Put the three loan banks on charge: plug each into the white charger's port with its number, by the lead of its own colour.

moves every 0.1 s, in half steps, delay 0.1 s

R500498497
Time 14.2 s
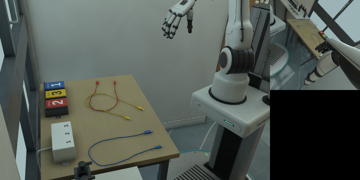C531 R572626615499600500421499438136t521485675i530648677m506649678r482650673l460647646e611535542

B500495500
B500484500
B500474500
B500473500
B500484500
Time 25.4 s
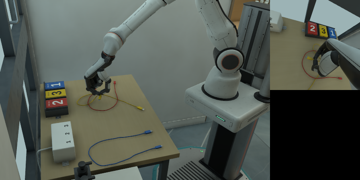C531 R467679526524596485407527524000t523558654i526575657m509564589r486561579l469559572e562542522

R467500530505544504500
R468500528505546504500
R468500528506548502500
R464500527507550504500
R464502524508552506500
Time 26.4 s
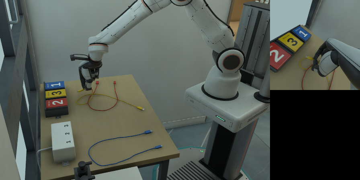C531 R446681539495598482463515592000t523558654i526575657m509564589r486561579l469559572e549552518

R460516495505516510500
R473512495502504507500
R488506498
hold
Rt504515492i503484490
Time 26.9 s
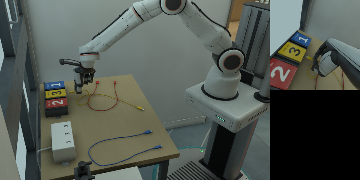C531 R435685539485598488477509597000t523558654i526575657m509564589r486561579l469559572e542559515

Rt503510495i502488493m500501498r499501498l500501499
Rt503508496i502490494m500500499r499501499
hold
R503496500m500500501l501499500
hold
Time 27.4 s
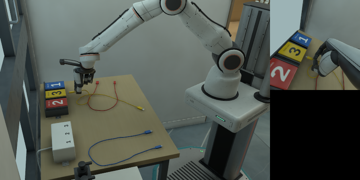C531 R435685539485598488477508597000t523558654i527575658m509564588r485562578l468560571e542559515

hold
hold
R500496497501504496500
R498496496502506494500
R494498495501504496500t502510495i501489493l501500501
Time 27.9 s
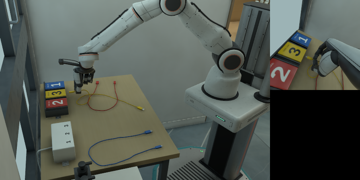C531 R435684539486598489479508597000t523558655i527575658m509565588r485562579l468559571e541560515

R495500496500502497500t503511494i502487492r500500501
Rt503509495i502489493
Ri501490494
Rt502509496r500500499
hold
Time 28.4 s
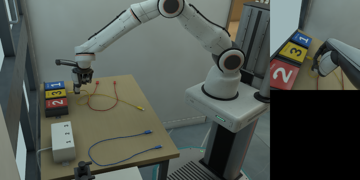C531 R434684538488599489481509598000t523558654i526574657m509565588r485562580l469559572e540562514

R503496500502500501500
R503496500509500502500
R504498498515498504500
R505500497520498507500t503509495i502490494
R505498497523498507500
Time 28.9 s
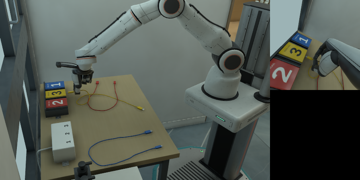C531 R435684538486599496480501598000t523558654i526574657m509565588r486561579l469559572e540562513

R503498497517498504500t503510495i502489493
R501500498510500503500t504512494i503487492
R501500498
R501498498502500501500t502508496i501490494
hold
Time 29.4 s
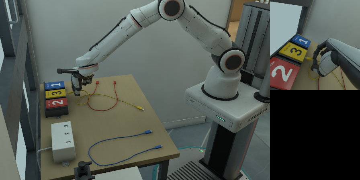C531 R434684538483598507479489597000t524558654i531574657m509565588r486561579l469559572e539563509

Rt502508496
hold
hold
R518498507
R530498517499500502500
R527498533495500506500
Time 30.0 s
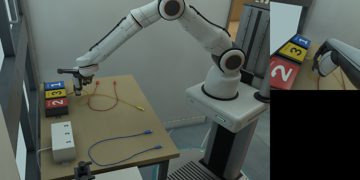C531 R436685539483598507479489597000t521558654i526574657m509565588r486561579l469559572e540562510

R515498547491498511500t505511495i503489493
R507500556487498512500t505512494i503487492
R502500559487498512500t505514493i503485491
R501502558488498514500t504516491i501484489
R502502554490498512500t505518490i503482487
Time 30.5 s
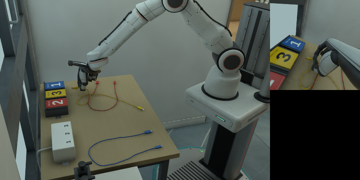C531 R438685551474597499478495597000t522558654i528574658m509565588r486561579l469559572e544557518

R502508541492498509500t506519490i504481487
R503516524495500506500
R502524510
R500524503t505517491i503482488
R503526500502500501500t505513493i503486491m500500499l500500499
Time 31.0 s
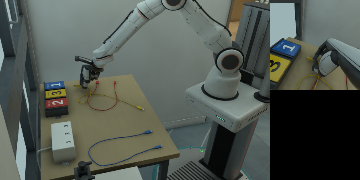C531 R438689560467594492477501597000t521559654i527574658m509565588r486561579l469559572e544557524

R503524500t504509496i501490494r500501499
R503512500
Rm500500501l501500500
hold
R501498498r500499500
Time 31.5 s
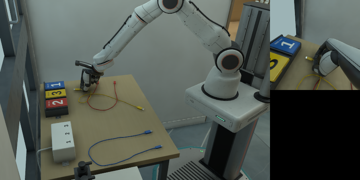C531 R438694560467594492477500597000t521558655i526574658m509565588r486562579l468559571e541560524

hold
Rt504508496i502491494m500499501r500499501l500500501
Rt504502498i501497496m500500504r500500504l501497503
Rt504494500i500506498m500496509r500495507l502496507
Rt503491501i499510499m500500510r500496512l501498508
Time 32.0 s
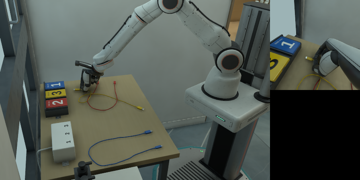C531 R438694560467594492477500597000t521558654i526574658m509564590r486561580l468558573e541560524

Rt502490501i498511500m500499507l501499506
Rt500495500i499505501r500500506
Rm499500503r500500503l500500502
Rm499500503l500500503
Rm500500503
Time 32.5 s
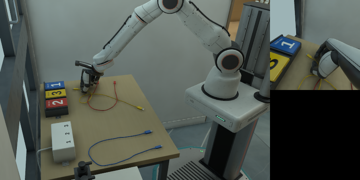C531 R438694560467594492477500597004t524548655i525585657m509562600r486557593l470555582e541560524

Rm500500503l501500502
Rm500500503
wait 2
R512478502
R520460504
R523454504
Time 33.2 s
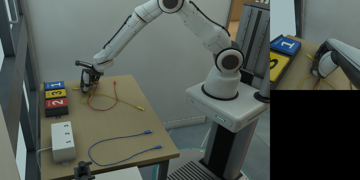C531 R438693560467594493477500597003t524548655i525585657m509561605r486557594l470556584e542559524

R520462504
R513476503
hold
hold
hold
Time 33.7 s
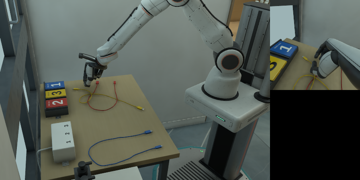C531 R442685561467594492477500597003t524548655i525585657m509561605r486557594l470556584e548553524

hold
hold
R500486497499510502500
R498478496500520503500
R495484493499528502500
R494500492497532500500
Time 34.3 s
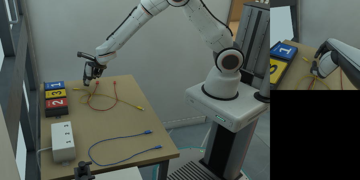C531 R442683561465594495484500599003t524548655i525585657m509561605r486557594l470556584e548553523

R495516493496526499500
R498522496497516497500
R501514498498508499500
hold
R503498500
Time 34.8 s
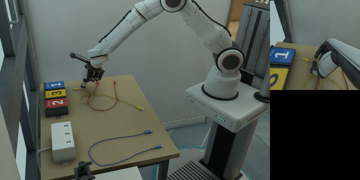C531 R440686560466594499504503600003t524548655i525585657m509561605r486557594l470556584e543558521

hold
R500500500498500499500
R496506502493500499500
R490514502487498500500
R487520502483496501500
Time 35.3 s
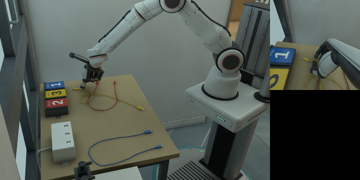C531 R440687560466594496504506600003t524548655i525585657m509561605r486557594l470556584e542559521

R485520503483496501500
R489520504486496501500
R493518502490498502500
R497516503494498500500
R500516500497498500500
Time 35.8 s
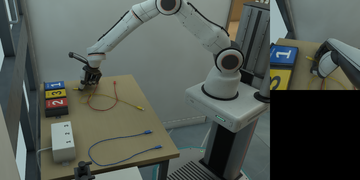C531 R436693560466592483501519598003t524548655i525585657m509561605r486557594l470556584e540562526

R501510498
hold
hold
Rt500503500i500499502
Rt500505500i500497501
Ri500497501
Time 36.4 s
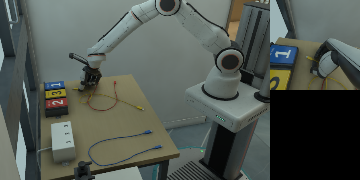C531 R436694560466592483501519598002t524549655i526583655m509561605r486557594l470556584e539563526

Rt500504500i500497501
Rt500503500i500497502
Rt500504500
Rt500504500i500497501
Rt500504500i500497501
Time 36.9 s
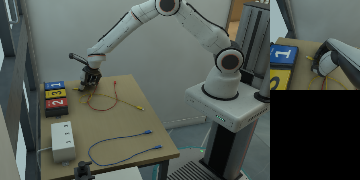C531 R436695560466592483501519598000t524556655i527577656m509561605r486557594l470556584e539563526

Rt500503498i500497499m500500499r500501499l500500499
Rt502510494i502491495m500500496r500501496l500501497
Rt503517490i503484491m500500495r500500496l501500496
Rt503519489i503483490m500500495r500500496l501501496
Rt502518490i502486492m500500495r500500496l501501496
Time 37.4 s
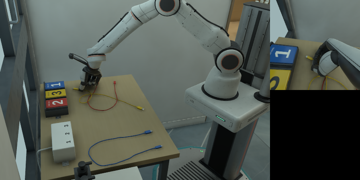C531 R436695560466592482501519598000t525558654i528573655m509562601r486557591l470556582e539563526

Ri502486492m500500496r500500496
R503494497i502485491m500500496r500501496l500501497
R505478494t503519489m500500496r500501496l500501497
R509454486503496500500i502485492m500500496r499501496l500501497
R516432475508486494500t502514492i501489494m500500496r499501496l500501497
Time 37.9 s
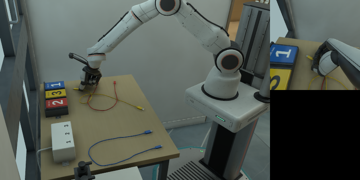C531 R436693559466592482501519598000t525558655i528573655m509562594r486558584l470558576e540562526

R526432457513474485500t501510495i500493497m500501496r500501496l500501497
R534452435515464476500t502511494i502492496r500502497
R528482424514462475500t502513493i502490495m500502498
R496508431511466481500t502515491i502488493r499502499
R469520450506476490500t502517490i502486492m500501500
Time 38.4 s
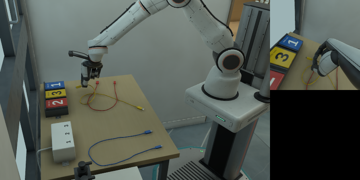C531 R443681546483598486479510597000t525558655i528573656m509563589r486560579l469559572e548553519

R463520469501486496500
R472512484r500501500
R487504494499498502500t504519489i503485491
Rt504519489
Rt504517490i503486492
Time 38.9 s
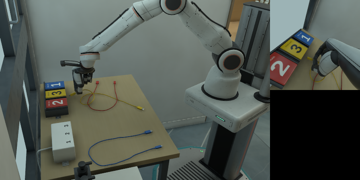C531 R436685538490599488467509594000t523558655i527573656m509564589r486561579l469559572e542559516

Rt503513493i502490495m500500499r499501499l500501499
Rt502510495i501493497
hold
Rl501499500
Rm500500501l501499501
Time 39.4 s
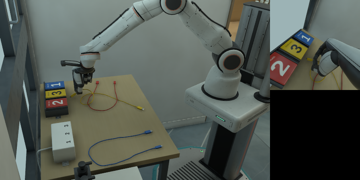C531 R436685539490599487467509594000t523558655i527573656m509564588r485562579l468560571e542559516

hold
hold
hold
hold
R504498501493502505500
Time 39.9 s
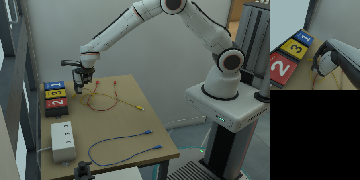C531 R436685539490599487467509594000t524558655i527573656m509564588r485562579l469559572e542559516

R504498501488502508500
R505498504481504513500t502511494i502491495
R505500504477506517500
R506500505476506519500t502513493i502490494
R506498502473504519500t503515492i502488493
